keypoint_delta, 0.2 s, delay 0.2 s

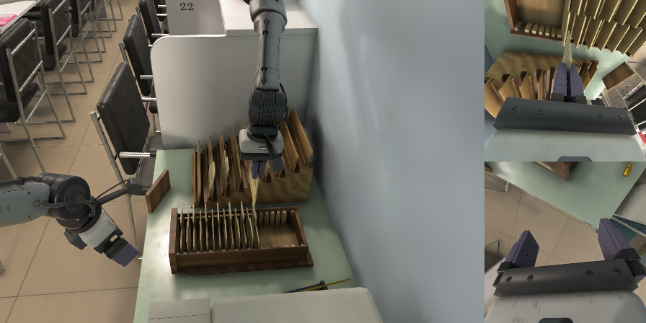R -243 582 496, 29 92 26, 66 0 -75, 94. L 43 574 710, -8 100 0, -99 -8 -10, 3. Base. Camera 780, 1 61 79, 100 -1 0

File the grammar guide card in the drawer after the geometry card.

R500500500 L509526424521502500513499499 B500500500
